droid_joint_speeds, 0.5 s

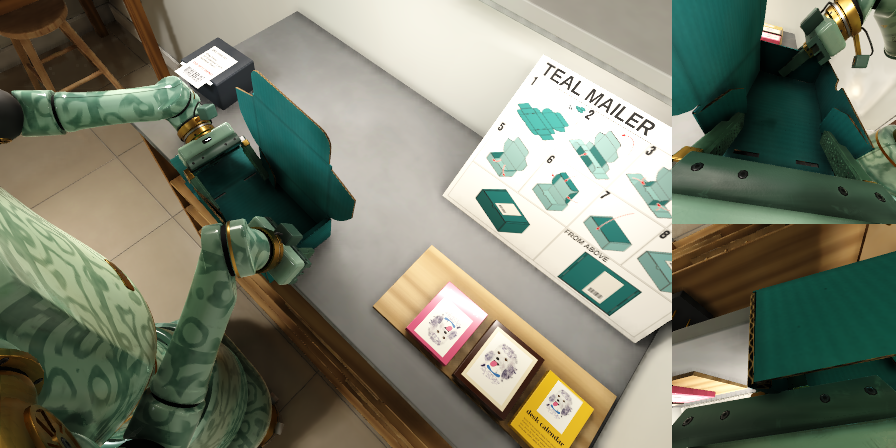R joints -4 -1 -29 119 6 -95 58, 397 -104 22, 59 -4 -81, 7 100 1, 10. L joints 21 31 -35 87 121 -77 116, 395 79 23, -6 -91 -42, -100 7 -1, 106. Torso joints 386. Base. Camera 205 -338 675, 37 31 -88, 70 -71 4

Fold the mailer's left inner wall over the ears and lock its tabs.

[0.00, 0.00, 0.00, 0.01, 0.00, -0.01, 0.00, 0.93, -0.02, 0.17, 0.13, -0.06, 0.25, -0.20, -0.07, 0.45, -0.002, 0.000, 0.000, 0.000]
